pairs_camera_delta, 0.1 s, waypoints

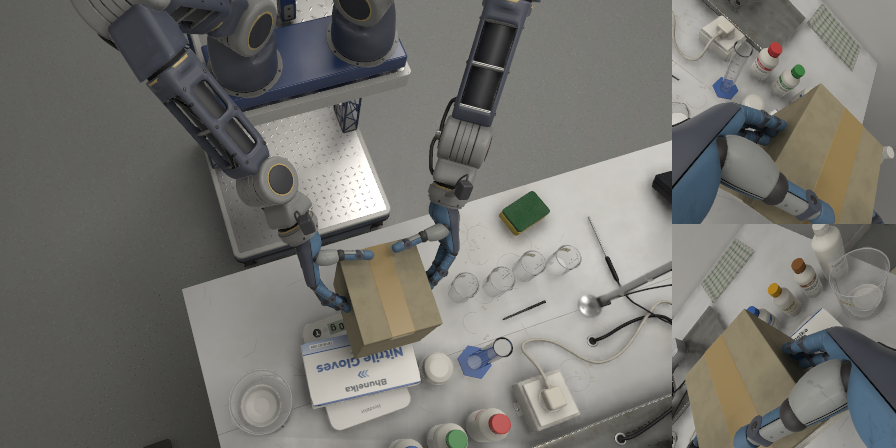R 32 93 914, 93 31 21, -37 87 33, 81, tips 12 -11 103, 18 87 105, 3 91 105, -10 89 102. L 129 71 927, -75 67 0, -59 -66 -46, 81, tips 13 11 103, 18 -85 105, 3 -89 105, -10 -87 103. Camera 1192, 4 -37 -93

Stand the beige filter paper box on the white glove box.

R: position x=+2 y=+18 z=-9 rotation rx=+0.4 ry=-1.0 rz=-5.9 grip=-9 thumb thumb_x=+0 thumb_y=+0 thumb_z=+1 index index_x=-1 index_y=+1 index_z=-1 middle middle_x=+1 middle_y=-18 middle_z=+2 ring ring_x=+0 ring_y=-5 ring_z=+2 | L: position x=-20 y=+25 z=-13 rotation rx=-0.8 ry=-2.0 rz=-2.4 grip=-10 thumb thumb_x=+0 thumb_y=+0 thumb_z=+0 index index_x=+0 index_y=+6 index_z=+1 middle middle_x=+0 middle_y=+15 middle_z=+1 ring ring_x=+0 ring_y=+2 ring_z=+0
